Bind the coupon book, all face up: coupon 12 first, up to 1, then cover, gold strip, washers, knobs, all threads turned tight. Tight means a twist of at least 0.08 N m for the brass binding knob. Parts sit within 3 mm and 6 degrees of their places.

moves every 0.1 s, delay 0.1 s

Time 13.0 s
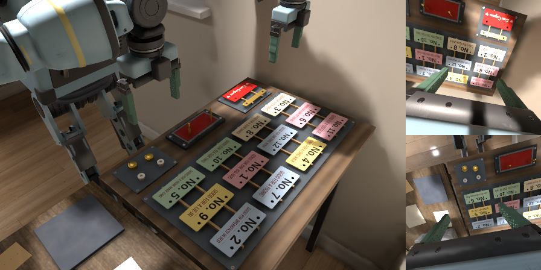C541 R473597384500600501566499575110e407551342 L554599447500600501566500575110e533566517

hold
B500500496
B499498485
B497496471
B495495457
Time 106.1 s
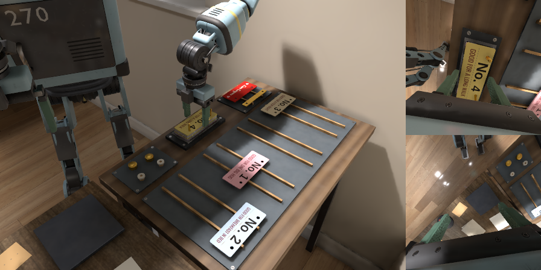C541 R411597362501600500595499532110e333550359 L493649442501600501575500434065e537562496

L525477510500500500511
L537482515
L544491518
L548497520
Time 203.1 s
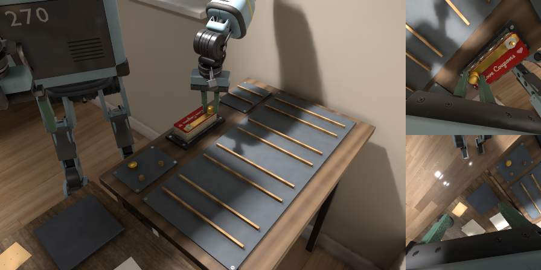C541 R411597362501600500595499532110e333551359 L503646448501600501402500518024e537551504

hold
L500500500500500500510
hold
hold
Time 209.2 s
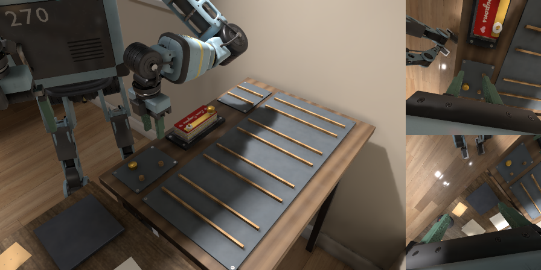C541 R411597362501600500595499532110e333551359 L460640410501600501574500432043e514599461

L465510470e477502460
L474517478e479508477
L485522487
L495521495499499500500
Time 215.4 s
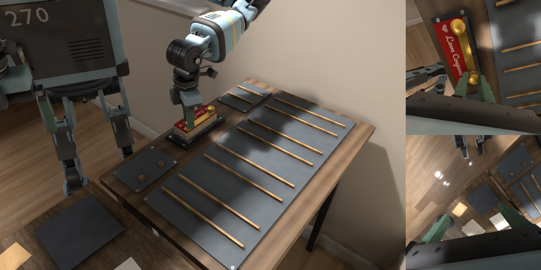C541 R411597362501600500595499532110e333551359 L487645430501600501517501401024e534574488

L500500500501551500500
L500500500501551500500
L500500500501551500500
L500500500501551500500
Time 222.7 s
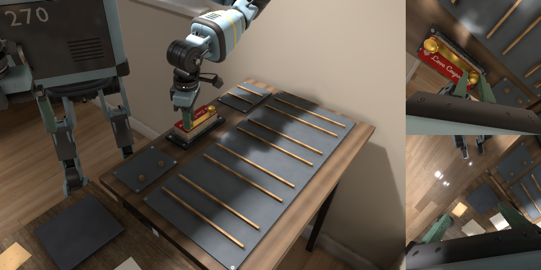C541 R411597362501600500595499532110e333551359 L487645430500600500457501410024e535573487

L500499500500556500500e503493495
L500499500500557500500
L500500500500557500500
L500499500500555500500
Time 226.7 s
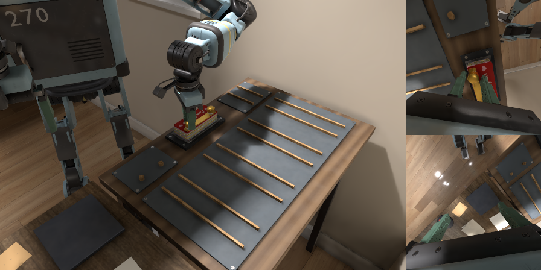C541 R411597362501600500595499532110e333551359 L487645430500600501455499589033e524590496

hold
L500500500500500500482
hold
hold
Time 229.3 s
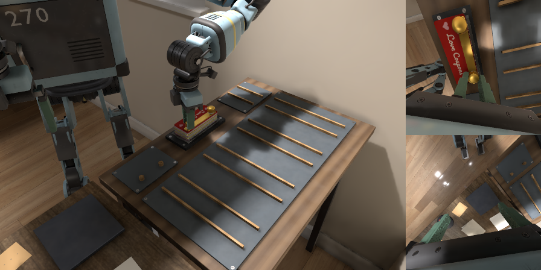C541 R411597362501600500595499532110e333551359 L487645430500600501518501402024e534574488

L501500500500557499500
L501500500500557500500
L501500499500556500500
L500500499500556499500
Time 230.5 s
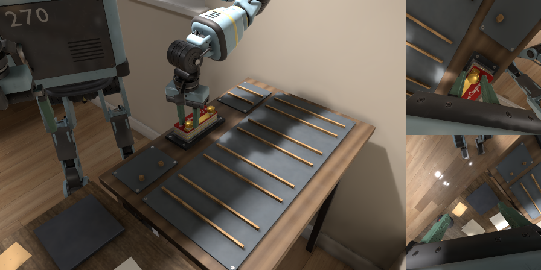C541 R411597362501600500595499532110e333551359 L487645430500600500409500541034e536569484

L499500500500497500500
L500500500500483501500
L500500500500466500500
L500500500500453500500
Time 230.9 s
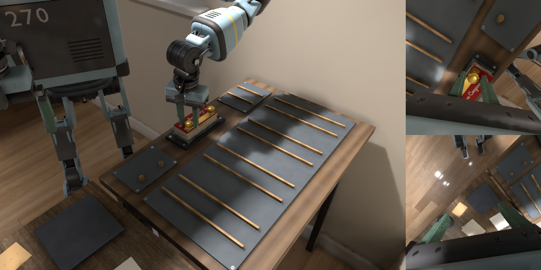C541 R411597362501600500595499532110e333551359 L487645430500600501403500525034e536569485

L499500500500447500500
L500500500500444500500
L500500500500443500500
L501500500500444500500
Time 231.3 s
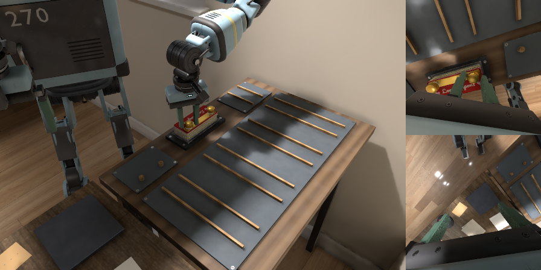C541 R411597362501600500595499532110e333551359 L487645430500600501414501449034e535571486

L501500500500444500500
L500501500500443500500
L500501500500443499500
L500500500500444499500
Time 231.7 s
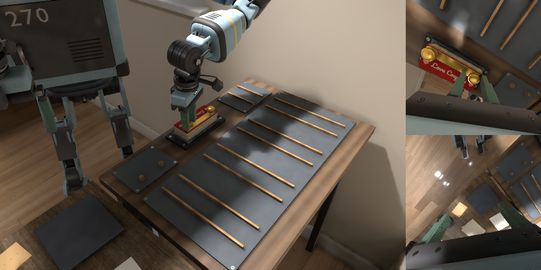C541 R411597362501600500595499532110e333551359 L487646430500600501480501402034e534574487

L500500500499444500500e499502502
L500500500499444500500
L500500500500443500500
L499500500500443500500
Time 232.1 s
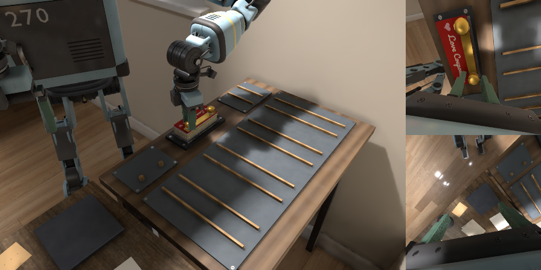C541 R411597362501600500595499532110e333551359 L487645430501600500559500419034e534575488

L500500500500444500500
L500500500500444500500
L500500500500443500500
L500500500499443500500
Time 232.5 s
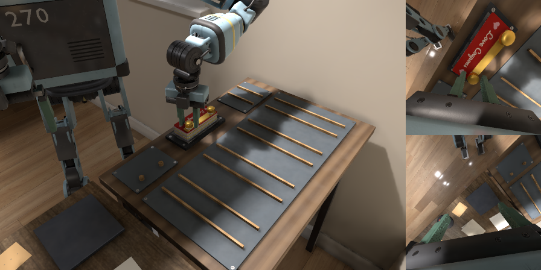C541 R411597362501600500595499532110e333551359 L487645430501600501599500489034e532579490

L500500500499443500500
L500500500500444500500
L500500500500444500500e495507504
L500500500500443500500
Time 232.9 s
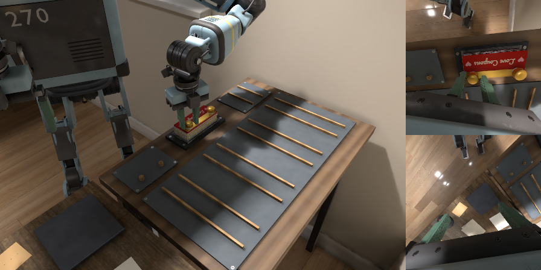C541 R411597362501600500595499532110e333551359 L487645430500600501575499567034e530582492

L500500500500443500500
L500501501500444500500
L501500500500445499500
L500500500499449499500e493511505
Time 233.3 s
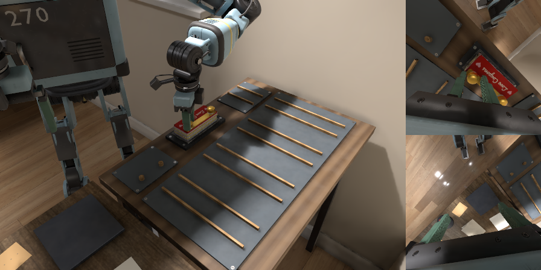C541 R411597362501600500595499532110e333551359 L487645430500600501501499600034e526587495

L500500500499457500500
L500500500500475500500
L500500500500491500500
hold
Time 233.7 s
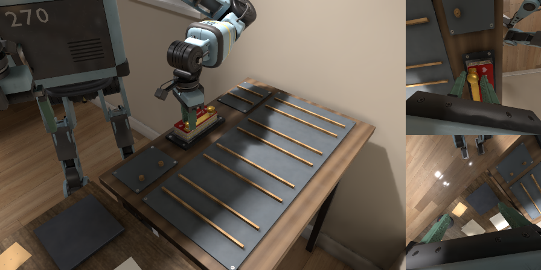C541 R411597362501600500595499532110e333551359 L487645430501600501452499588034e525590496

L500500500500500500482
hold
hold
hold
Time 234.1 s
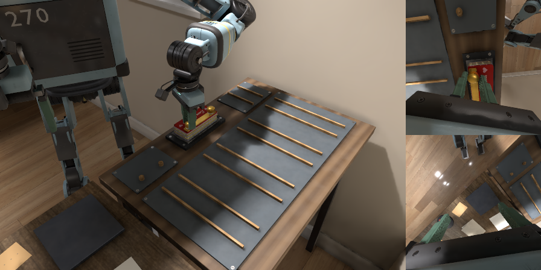C541 R411597362501600500595499532110e333551359 L487645430501600501452499587024e525590496

hold
hold
L500500500500516500500
L500500500500533500500
L500500500500545500500
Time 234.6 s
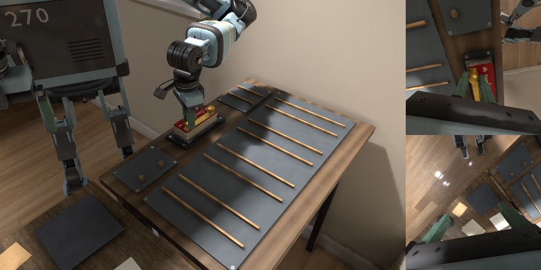C541 R411597362501600500595499532110e333551359 L487646430501600501473499596024e526588495

L500500500500550500500
L500500500501552500500
L500500500501552500500
L500500500500552500500
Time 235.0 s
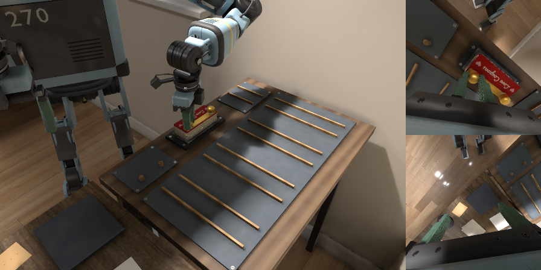C541 R411597362501600500595499532110e333551359 L487646430501600501546499589024e529583493

L500500500500552500500
L500500501501552500500
L500500501501552500500
L500500501501552500500
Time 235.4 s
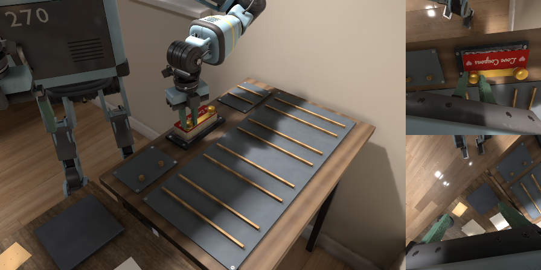C541 R411597362501600500595499532110e333551359 L487646429500600500595500532024e531580491

L500500501501552500500
L500500501500552500500
L501500501500552500500
L501500501501553499500
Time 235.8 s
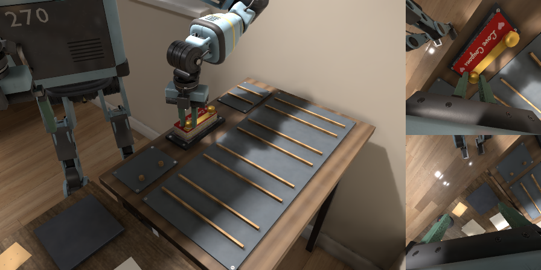C541 R411597362501600500595499532110e333551359 L487646429500600500590500457024e533577490

L501500501501553499500
L500500501500552500500
L501500501500552500500e503491495
L501500500500552500500
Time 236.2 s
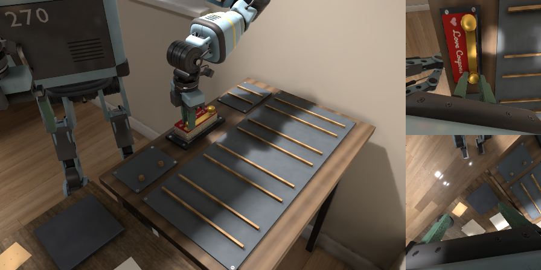C541 R411597362501600500595499532110e333551359 L487646430500600500534500406024e534574488

L501500500500552499500
L501500500500552499500
L501500500500551500500
L501500500500546500500
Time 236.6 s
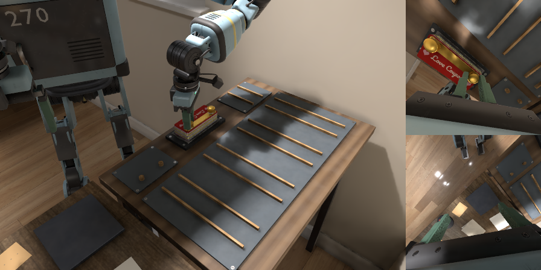C541 R411597362501600500595499532110e333551359 L487646430500600501459501409024e535572487

L500500499500539499500
L500500499500530499500
L500500499500523500500
L500500499500519500500
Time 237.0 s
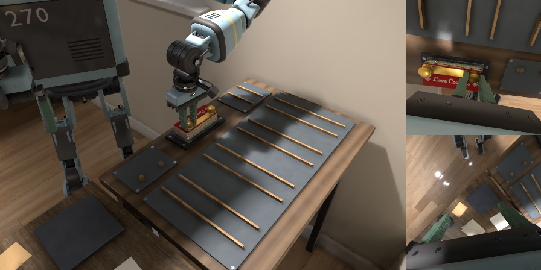C541 R411597363501600500595499532110e333551359 L487646430500600501422501437024e535571486

L500500499500519500500
L500500499500519500500
L500500499500519500500
L500500500500518500500
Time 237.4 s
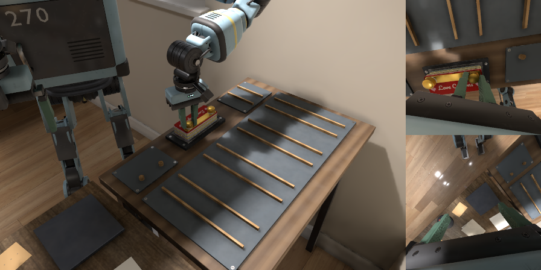C541 R411597362501600500595499532110e333551359 L487646430500600501408500461024e536571485

L500500500500519499500
L500500500500519499500
L500500499500518500500
L500500500500514500500
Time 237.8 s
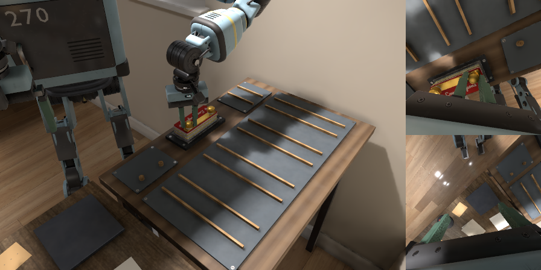C541 R411597362501600500595499532110e333551359 L487646430500600501401501487024e536570485

L500500500500510500500
L500500500500507500500
L501500500500506500500
L501500500500506500500
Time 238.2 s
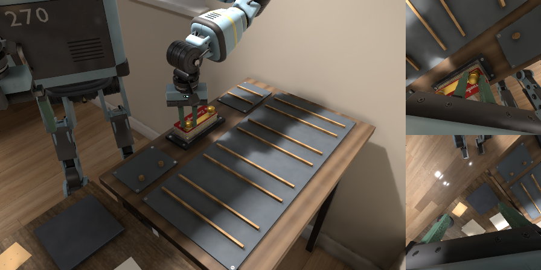C541 R411597362501600500595499532110e333551359 L487646430500600500400500499024e536570485

L501500500501507500500
L500500500501512500500
L500500500500517500500
L500500500500518500500
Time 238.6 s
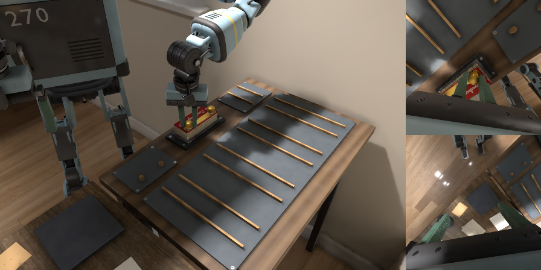C541 R411597362501600500595499532110e333551359 L487646430500600501401500515024e536570485

L501500501500518500500
L500500500500494500500
hold
hold
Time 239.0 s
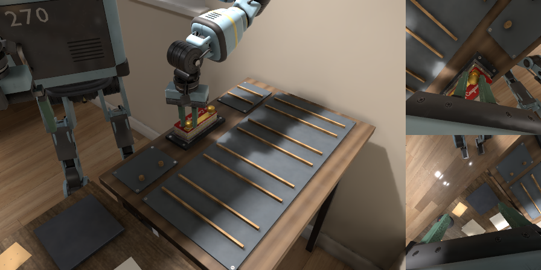C541 R411597362501600500595499532110e333551359 L487646429500600501401500517024e536570485

hold
hold
L500500501500500500512
hold
L500500500
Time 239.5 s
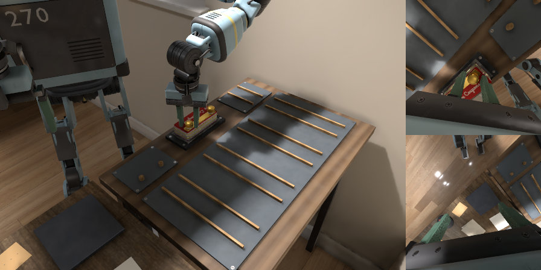C541 R411597362501600500595499532110e333551359 L487646430500600501401500517036e536570485

hold
L500497499
L500491500
L501482499500500500524
L504470496
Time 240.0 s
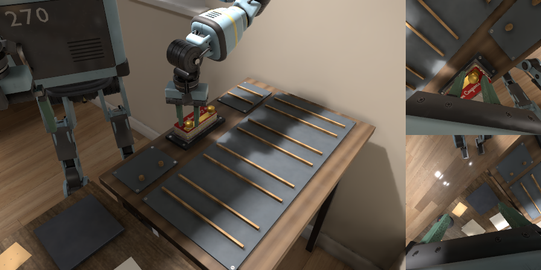C541 R411597362501600500595499532110e333551359 L487643430500600501401500517037e536568485

L510463491
L518463484
L523467479
L525473477
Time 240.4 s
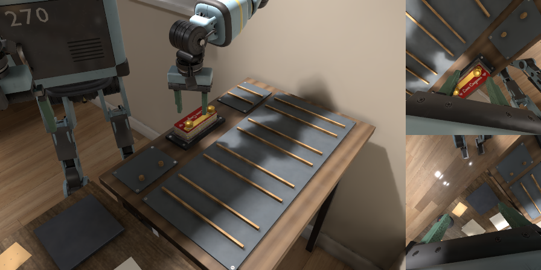C541 R411597362501600500595499532110e333551359 L492628424500600501401500517060e538561485

L523478479
L519483483
L515487487
L510492492
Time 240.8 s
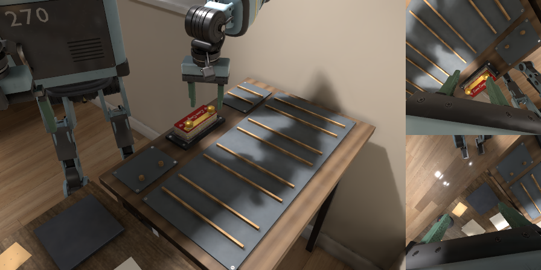C541 R411597362501600500595499532110e333551359 L501619416500600501401500517060e539559483

L505496495
hold
hold
hold
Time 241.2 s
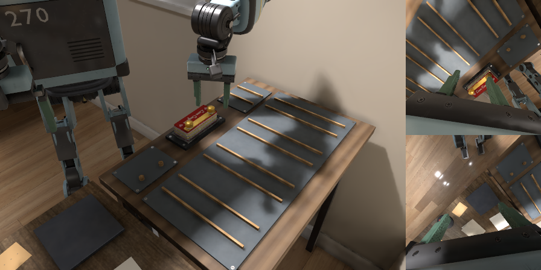C541 R411597362501600500595499532110e333551359 L503618414500600501401500517060e539559482

hold
hold
hold
hold
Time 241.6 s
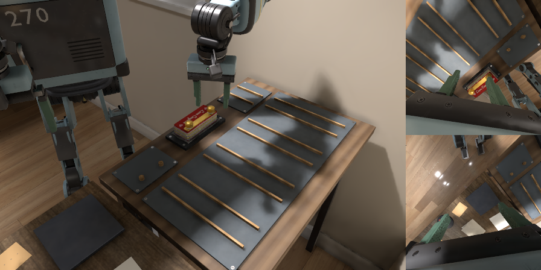C541 R411597362501600500595499532110e333551359 L503618414500600501401500517060e539559482

hold
hold
hold
hold
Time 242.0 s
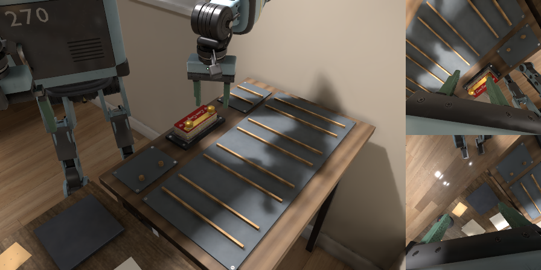C541 R411597362501600500595499532110e333551359 L503618414500600501401500517060e539559482

done
